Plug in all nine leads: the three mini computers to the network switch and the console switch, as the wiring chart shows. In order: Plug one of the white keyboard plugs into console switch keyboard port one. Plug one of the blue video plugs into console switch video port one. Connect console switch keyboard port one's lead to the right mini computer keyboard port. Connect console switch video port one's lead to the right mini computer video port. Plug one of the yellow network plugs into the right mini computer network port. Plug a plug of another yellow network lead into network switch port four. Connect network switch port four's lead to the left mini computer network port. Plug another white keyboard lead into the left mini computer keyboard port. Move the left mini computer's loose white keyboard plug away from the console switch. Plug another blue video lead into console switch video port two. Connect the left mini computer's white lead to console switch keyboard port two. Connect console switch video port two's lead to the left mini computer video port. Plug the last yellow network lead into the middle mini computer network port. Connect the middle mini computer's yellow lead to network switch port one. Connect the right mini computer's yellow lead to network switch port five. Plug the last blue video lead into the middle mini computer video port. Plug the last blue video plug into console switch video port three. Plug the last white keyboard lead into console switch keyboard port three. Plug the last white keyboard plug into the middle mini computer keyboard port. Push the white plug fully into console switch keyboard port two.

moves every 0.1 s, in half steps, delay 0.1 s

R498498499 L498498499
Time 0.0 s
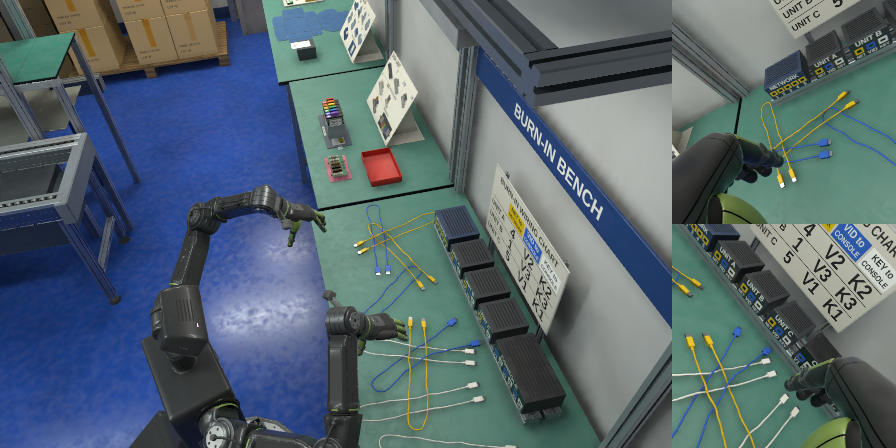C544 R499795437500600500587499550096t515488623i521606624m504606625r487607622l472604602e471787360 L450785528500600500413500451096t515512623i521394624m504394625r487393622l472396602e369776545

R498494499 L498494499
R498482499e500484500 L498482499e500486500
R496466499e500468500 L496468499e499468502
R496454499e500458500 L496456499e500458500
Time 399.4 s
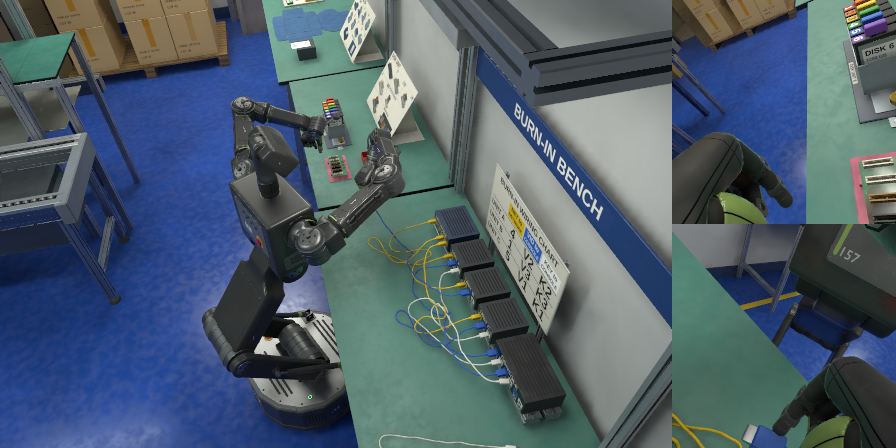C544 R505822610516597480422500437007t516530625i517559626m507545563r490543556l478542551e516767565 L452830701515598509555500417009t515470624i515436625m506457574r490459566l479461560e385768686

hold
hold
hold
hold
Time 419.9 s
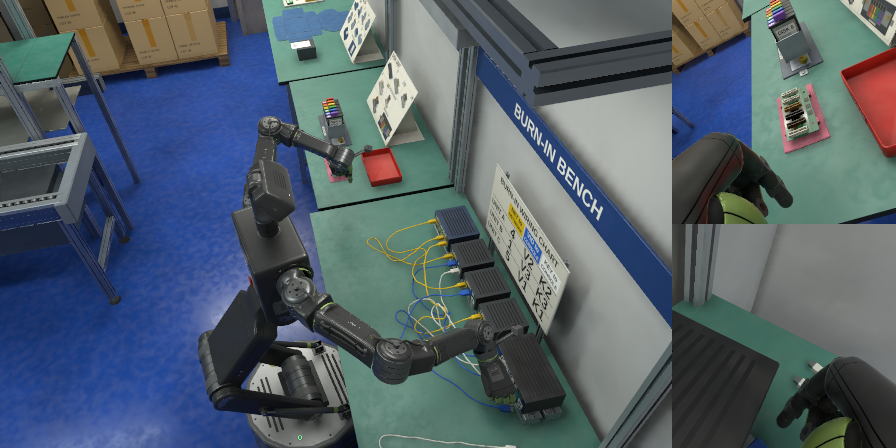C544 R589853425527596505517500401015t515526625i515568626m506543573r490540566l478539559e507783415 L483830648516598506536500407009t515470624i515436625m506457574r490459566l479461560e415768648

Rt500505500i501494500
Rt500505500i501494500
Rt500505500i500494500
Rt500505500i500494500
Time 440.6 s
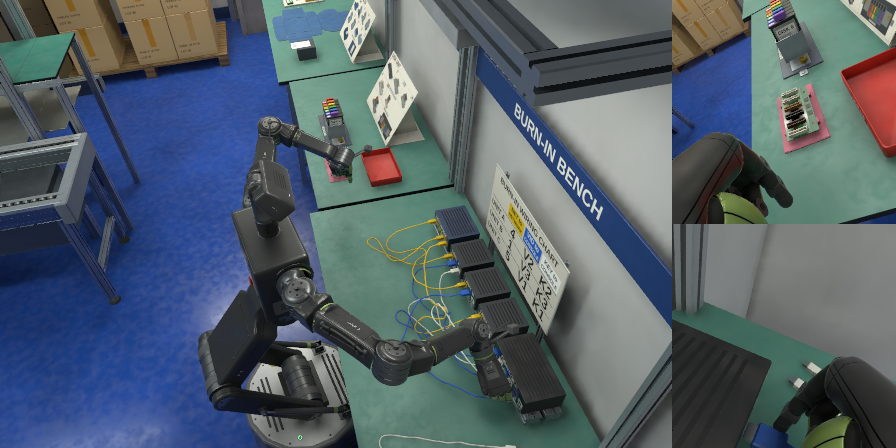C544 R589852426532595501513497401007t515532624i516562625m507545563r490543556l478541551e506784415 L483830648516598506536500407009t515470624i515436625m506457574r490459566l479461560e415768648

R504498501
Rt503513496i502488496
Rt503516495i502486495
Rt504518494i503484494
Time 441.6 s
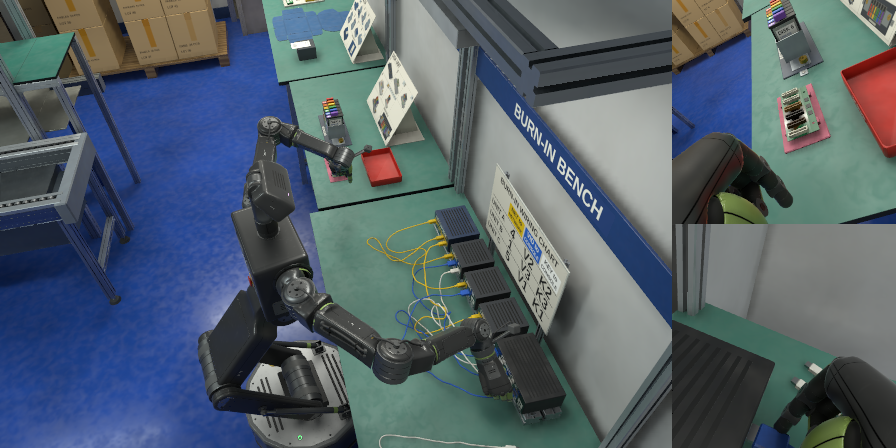C544 R589852426532595501512497401005t515532624i515561625m507545563r490543556l478541551e507784415 L483830648516598506536500407009t515470624i515436625m506457574r490459566l479461560e415768648

R507496504501502496500
R509496504
R509498504501502496500
R509498506501502496500
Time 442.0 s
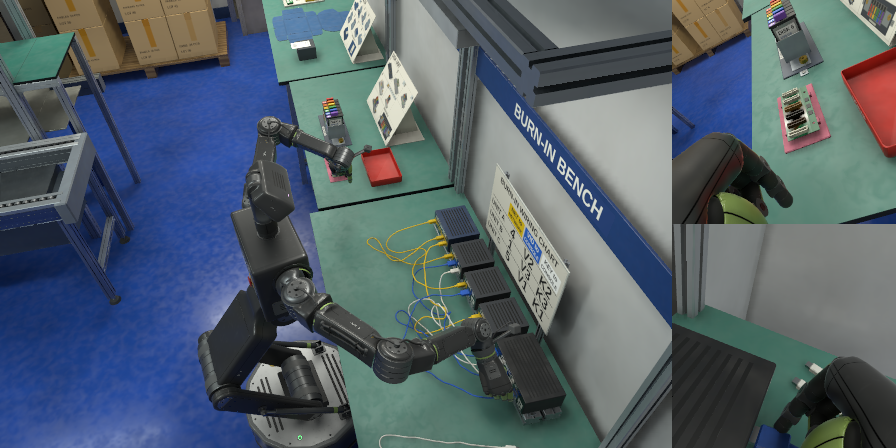C544 R590852426533594501511497401005t513533624i516561625m507545563r490543556l478541551e508784416 L483830648516598506536500407009t515470624i515436625m506457574r490459566l479461560e415768648

R509498506500502498500t509534484
hold
hold
R509498506500504498500t510535483i507464481
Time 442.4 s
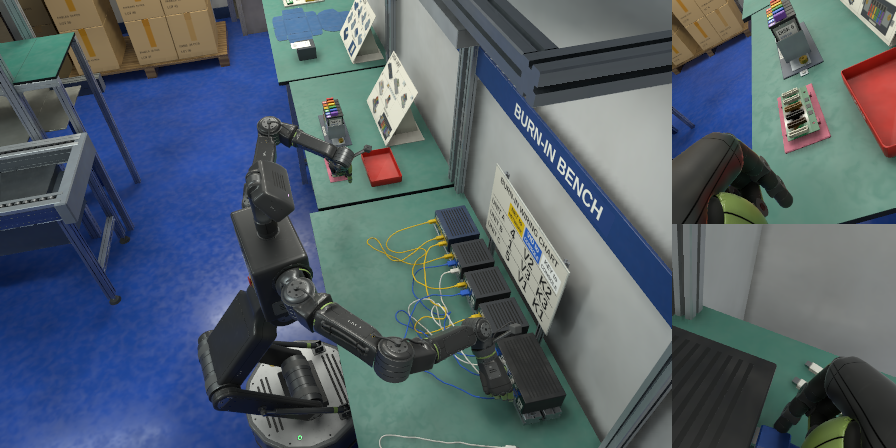C544 R590853426534594500509497400005t513533624i516561625m507545563r490543556l478541551e508785417 L483830648516598506536500407009t515470624i515436625m506457574r490459566l479461560e415768648

R511498508500508498500t510536482i508464480
R513498509501508496500
R513498509501508496500t511536482
R513498507500506498500
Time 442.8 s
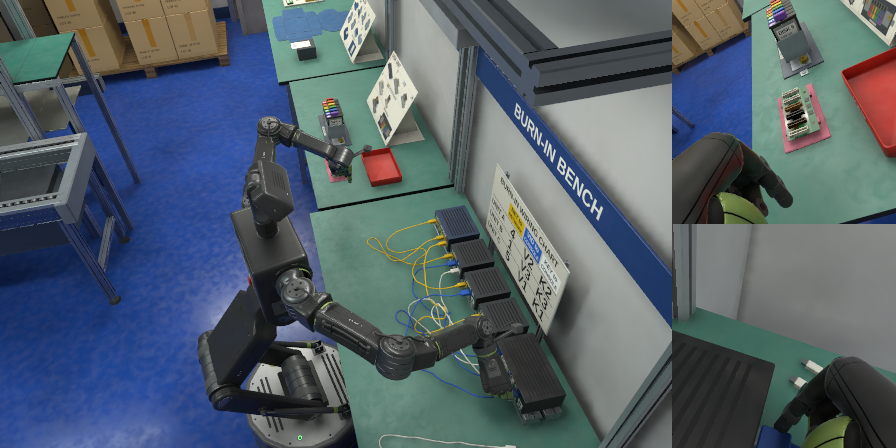C544 R591852427535594497502496400005t512533624i515561625m507545563r490543556l478541551e510785419 L482830648517598506536500407009t515470624i515436625m506457574r490459566l479461560e415768648

R515498507500502498500
hold
R513498507500500498500
hold
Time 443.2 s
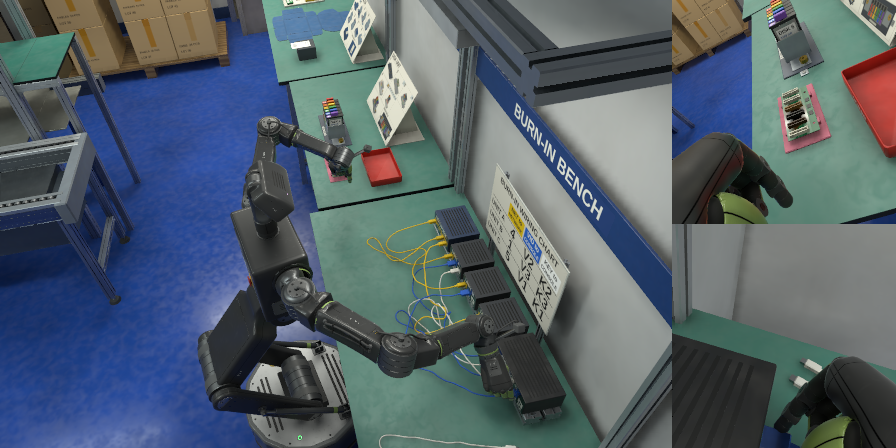C544 R591853427535594497501496400005t513533624i515561625m507545563r490543556l478541551e511785420 L483830648516598506536500407009t515470624i515436625m506457574r490459566l479461560e415768648

hold
Rt512536482
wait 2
R509498504502496498500
R511498504
hold
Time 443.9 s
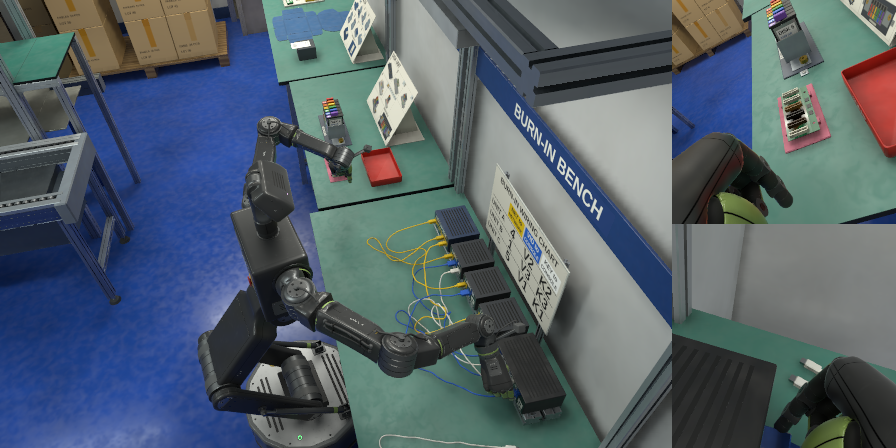C544 R591853427534594497502497400005t513533624i515561625m507545563r490543556l478541551e511785420 L483830648516598506536500407009t515470624i515436625m506457574r490459566l479461560e415768648

R511498506500498498500
Rt513536482i508464481
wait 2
R509498504500492500500t507519493i503480492
R506496501500484502500t499500500i500499500
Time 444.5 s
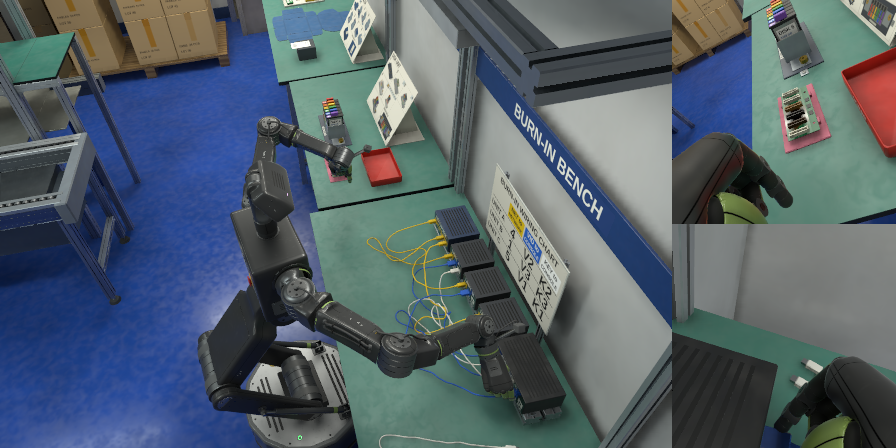C544 R591853427534594497502496400005t513534624i515561625m507545563r490543556l478541551e511785420 L483830648516598506536500407009t515470624i515436625m506457574r490459566l479461560e415768648

R502496498500482502500t500498500i500502500
R501498496502486502500t500496500i500503500
R499498496502490502500t502492500i500506499m500500502r500499502l500499501
R496496497t503493500m500497504r500496504l501497503
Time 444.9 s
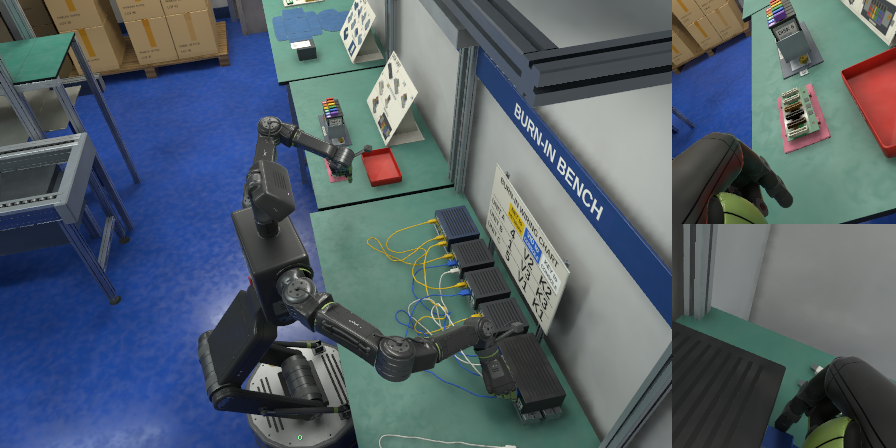C544 R592852427532595501514497401010t512530624i515565626m507545563r490543556l478541551e508785417 L483830649516598506536500407009t515470624i515436625m506457574r490459566l479461560e415768648

R492488498500498500500i500503500m500500505r500499505l501498505
R488478498t502499500m500500506r500499503
R476458495500504502500t501501500m499500506r500501504l500500502
R462446488499510506500m500500503l500501503
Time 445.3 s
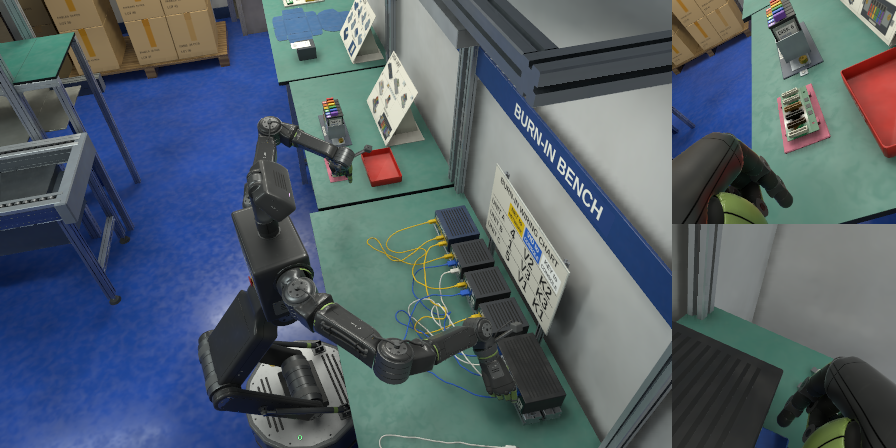C544 R590849426532595502515497401017t515524624i515569625m507544569r490541561l479539556e506783414 L483830648516598506536500407009t515470624i515436625m506457574r490459566l479461560e415768648

R457464452500516512500m500500502r500501503
R458494414503522517500m500500502r500500502l500500503
R463514390503524517500
R469526390503524517500m500500502r500499501
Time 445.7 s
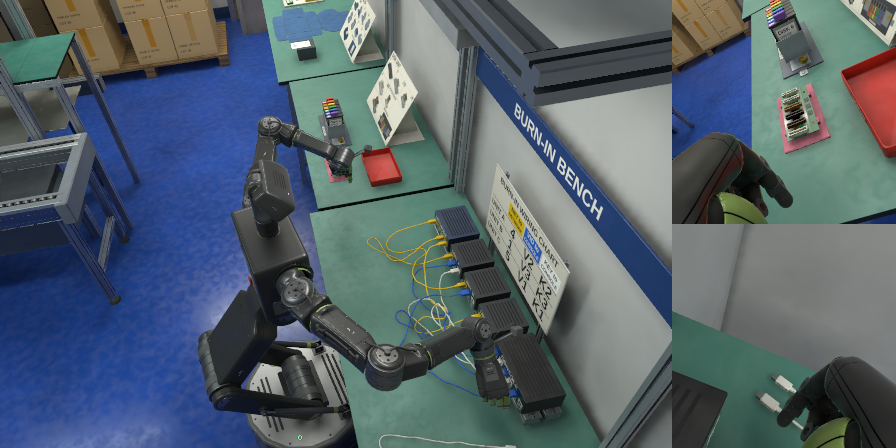C544 R582844416524597499504498400016t515525624i515569625m507543572r490542564l478540558e501783410 L483830649516598506536500407009t515470624i515436625m506457574r490459566l479461560e415768648

R477542412503522515500r500499501
R486550440502520513500
R492544470500514508500r500499501
R497530493501508504500
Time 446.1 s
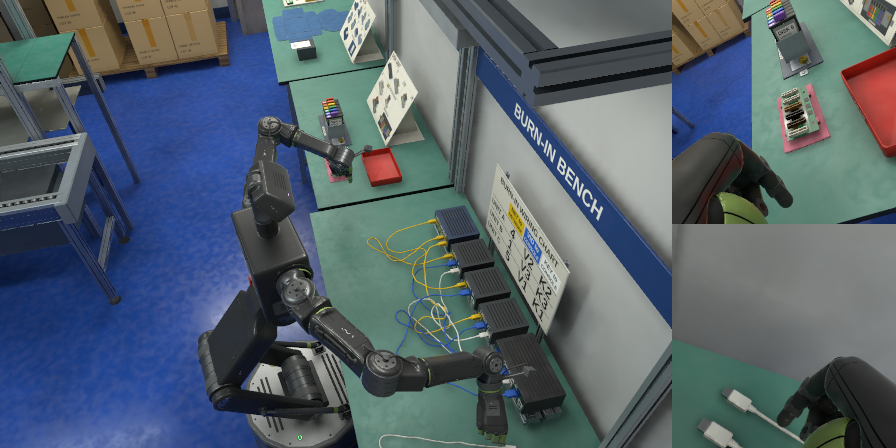C544 R577853396513599499488500401016t515525624i515569625m507543574r490541565l478539559e501786409 L483830648516598506536500407009t515470624i515436625m506457574r490459566l479461560e415768648

R496512501
R496500501
hold
hold
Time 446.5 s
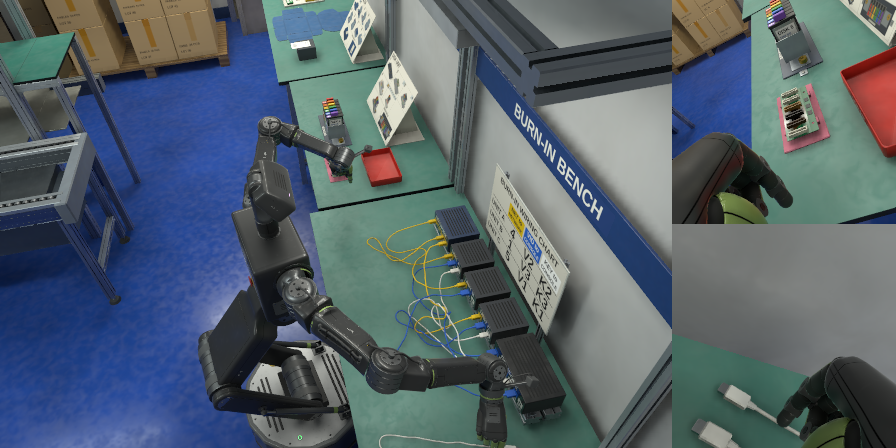C544 R577857395510599499484500401016t515525624i515569625m507543574r490540566l478539559e502787411 L483830648516598506536500407009t515470624i515436625m506457574r490459566l479461560e415768648

hold
hold
R500498502
hold
hold
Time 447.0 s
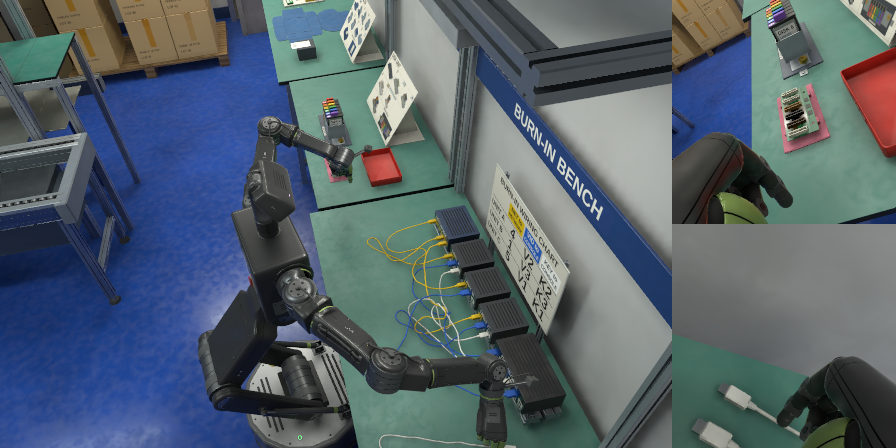C544 R577858395511599499484500401016t515525624i515569625m507543574r490540566l478539559e503787411 L483830648516598506536500407009t515470624i515436625m506457574r490459566l479461560e415768648

R498496502
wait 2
R500498502
R505498503
R509498504e512494513 Le500500500
R509498506
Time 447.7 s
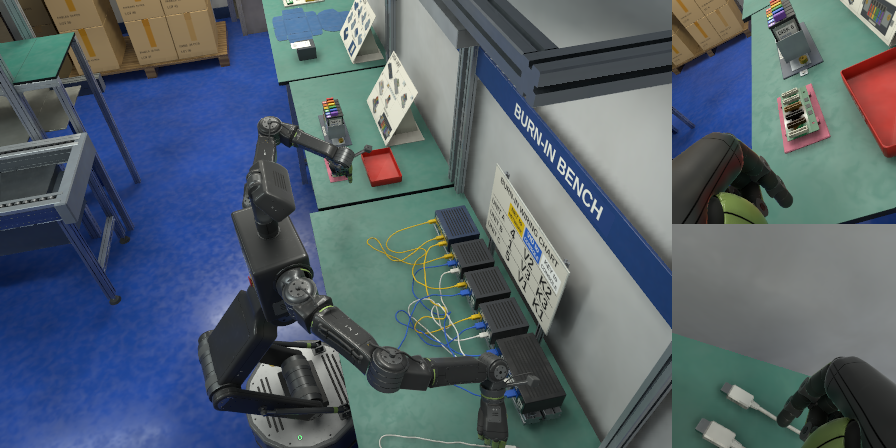C544 R578858396510599499484501401016t515525624i515569625m507543574r490540566l478539559e503787411 L483830648516598506536500407009t515470624i515436625m506457574r490459566l479461560e415768648

R507498506
R507498504
R509498504
R509500504
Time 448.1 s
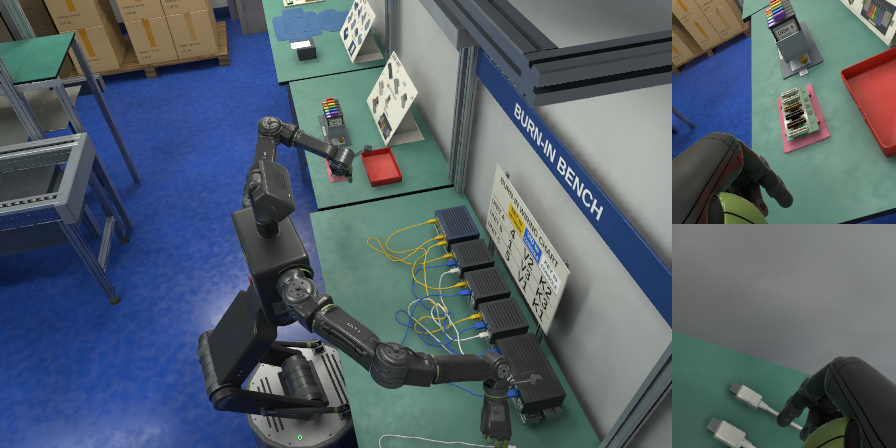C544 R580858397510599499484501401016t515525624i515569625m507543574r490540566l478539559e506786415 L483830648516598506536500407009t515470624i515436625m506457574r490459566l479461560e415768648

R507500504
R507498506
R509498506
R509498504
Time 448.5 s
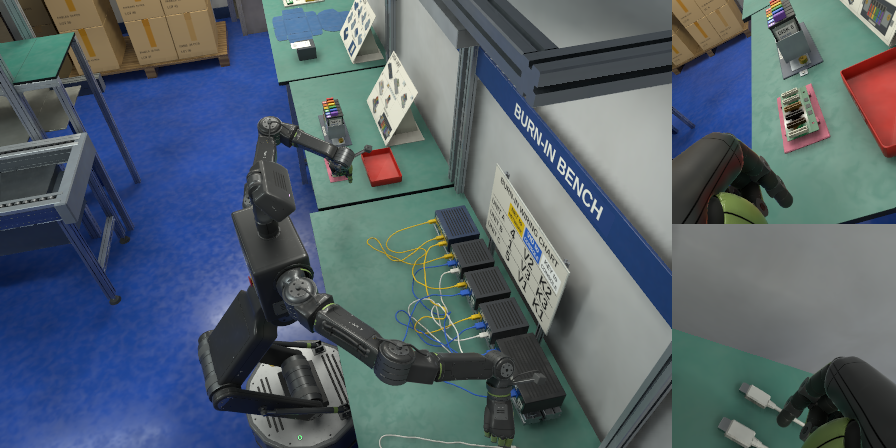C544 R582858398510599499484501401016t515525624i515569625m507543574r490540566l478539559e508787416 L483830648516598506536500407009t515470624i515436625m506457574r490459566l479461560e415768648

R507498504
R507498504
R507500504
R507500504498498500500
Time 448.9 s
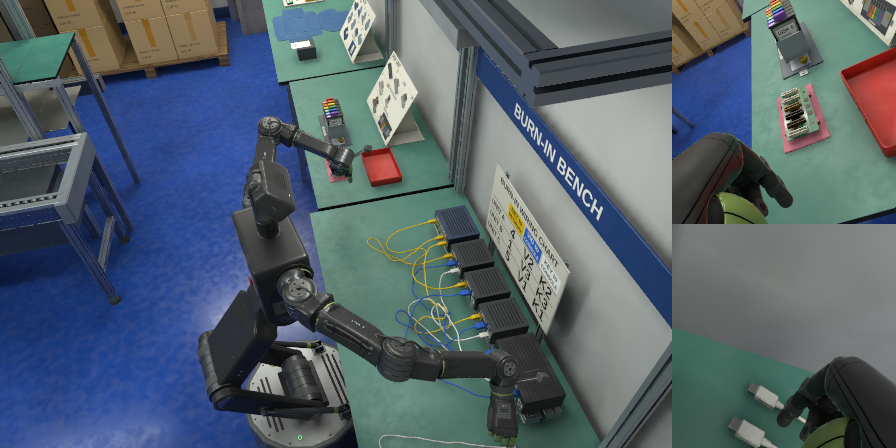C544 R585859398510599499484501401016t515525624i515569625m507543574r490540566l478539559e510787419 L483830648516598506536500407009t515470624i515436625m506457574r490459566l479461560e415768648

R507500506
R504504503
R500508500
R500508500
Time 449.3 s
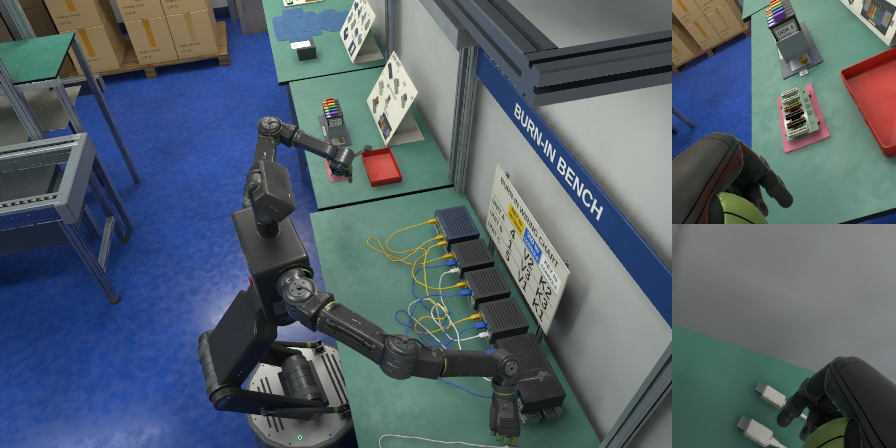C544 R586860399510599498485500401016t515525624i515569625m507543574r490540566l478539559e511788421 L483830648516598506536500407009t515470624i515436625m506457574r490459566l479461560e415768648

R500508502
R500508502
R500508502
R500508500
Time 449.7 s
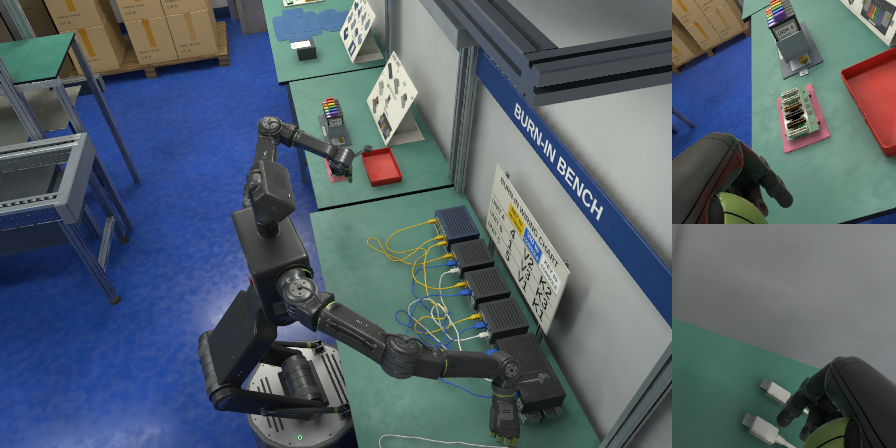C544 R587863399510599498485500401016t515525624i515569625m507543574r490540566l478539559e512789422 L483830648516598506536500407009t515470624i515436625m506457574r490459566l479461560e415768648

R500508500
R500508500
R498506500
R497502495
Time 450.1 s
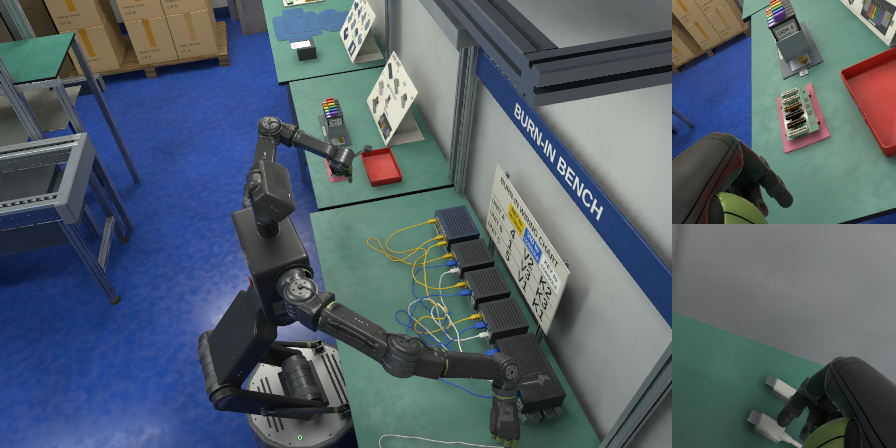C544 R587865399510599498485500401016t515525624i515569625m507543574r490540566l478539559e513791423 L483830648516598506536500407009t515470624i515436625m506457574r490459566l479461560e415768648

R496498489
R497498487
R496498489
R496498491
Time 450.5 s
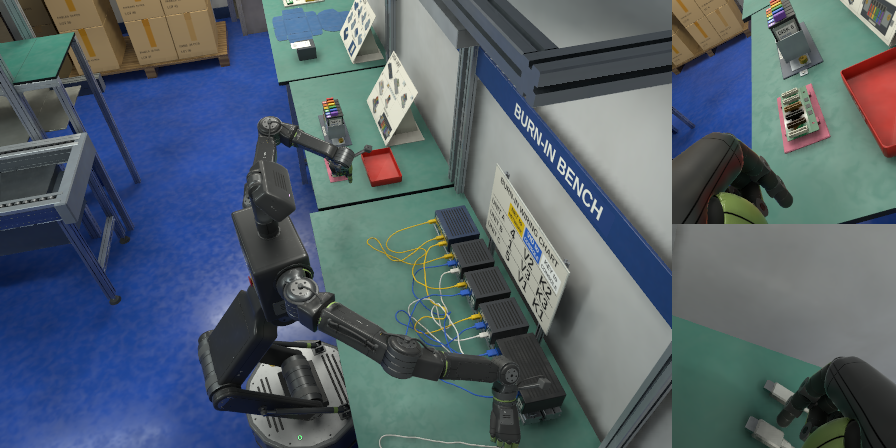C544 R587866397510599498485500401016t515525624i515569625m507543574r490540566l478539559e513791423 L483830648516598506536500407009t515470624i515436625m506457574r490459566l479461560e415768648

R496500491
R497504493
R497506495
R497508495
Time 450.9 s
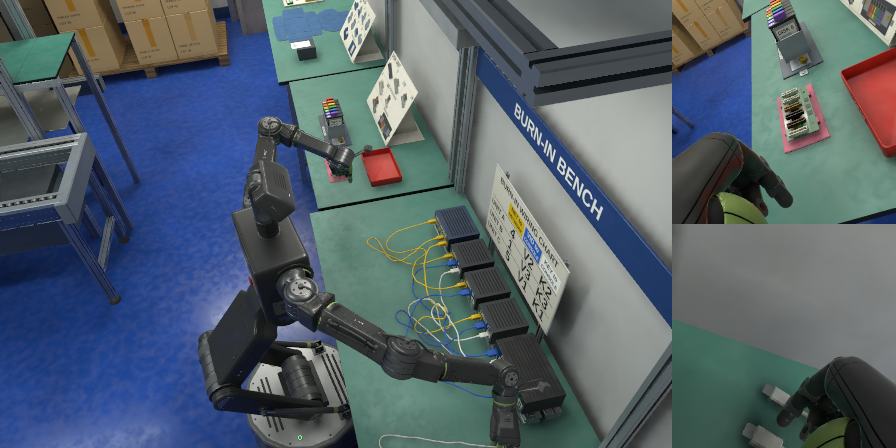C544 R586867395510599498485500401016t515525624i515569625m507543574r490540566l478539559e513792422 L483830648516598506536500407009t515470624i515436625m506457574r490459566l479461560e415768648

R498506498
R498506500
R498502502
hold
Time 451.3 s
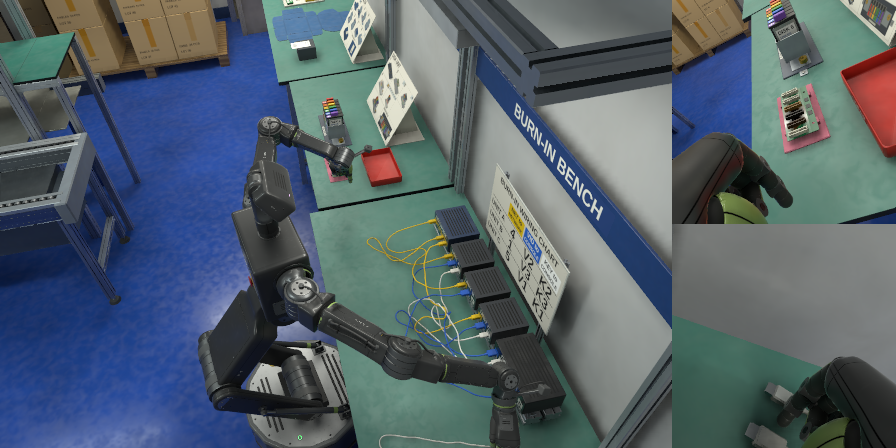C544 R586869395510599498485500401016t515525624i515569625m507543574r490540566l478539559e513793423 L483830648516598506536500407009t515470624i515436625m506457574r490459566l479461560e415768648

hold
R498500502i500498500
R498502502t500503501i500495500
R496502499
Rt500504500i500494500
Rt500506500i500495500
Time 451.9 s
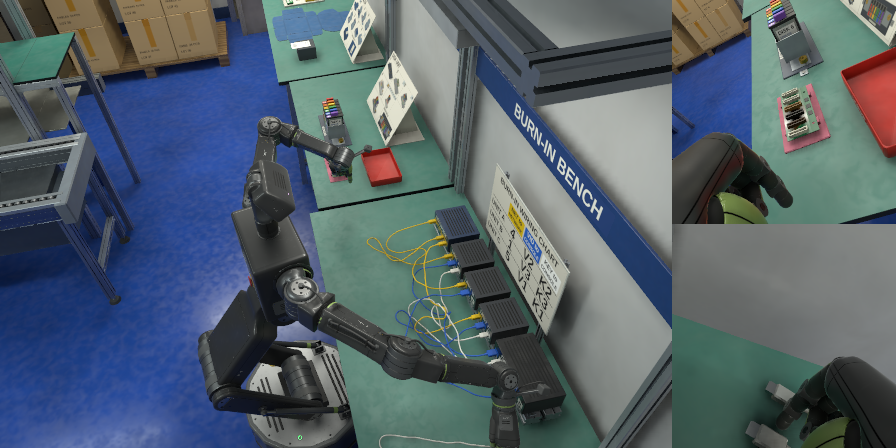C544 R586869395511599498485500401013t515526625i515565626m507543574r490540566l478539559e513793423 L483830649516598506536500407009t515470624i515436625m506457574r490459566l479461560e415768648

Ri500495500
Rt500506500i501494500
R496504497t500507499i501494500
Rt500508499i501494500
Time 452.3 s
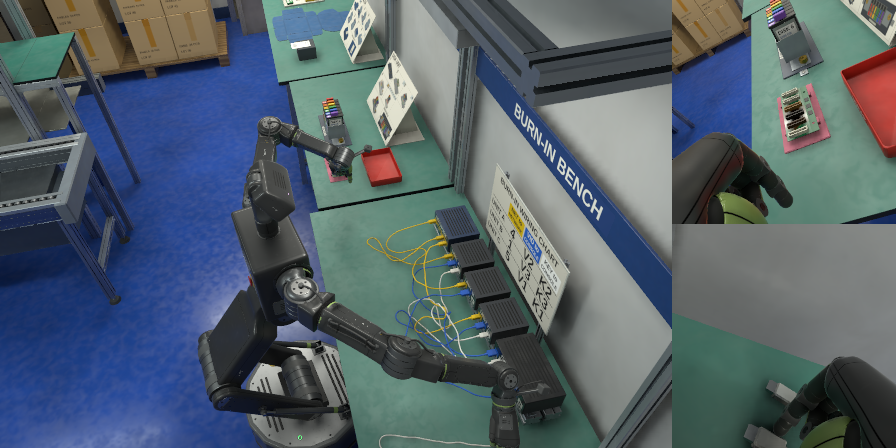C544 R586869395511599499485500401008t515528625i516559626m507543574r490540566l478539559e513793423 L483830649516598506536500407009t515470624i515436625m506457574r490459566l479461560e415768648

Rt500505499i500498499
Rt500509497i501493497r500500499
Rt501515495i502488495m500500497r500500497l501500497
Rt501519494i502485494
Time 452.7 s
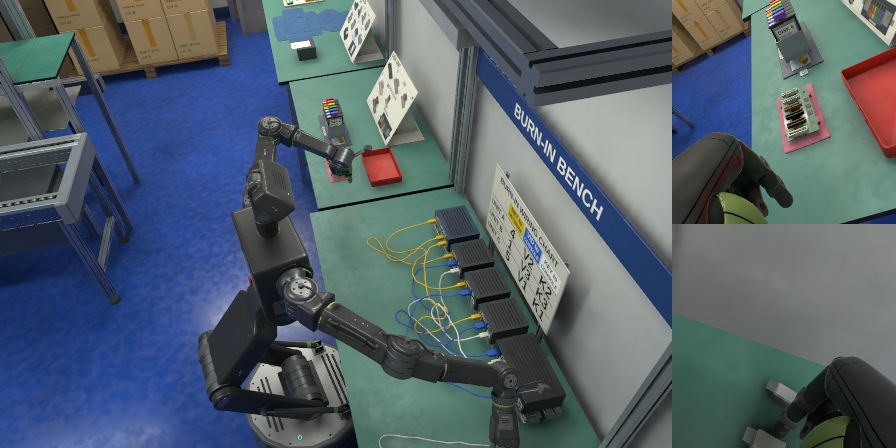C544 R586869395511599499485501401006t515529625i516557626m507543574r490540566l478539559e513793423 L483830649516598506536500407009t515470624i515436625m506457574r490459566l479461560e415768648

Ri502486495m500500497r500500497
Rm500500497r500500497l501501498
Rm500500497l501501498
R497502495m500500497r500500497l500500498
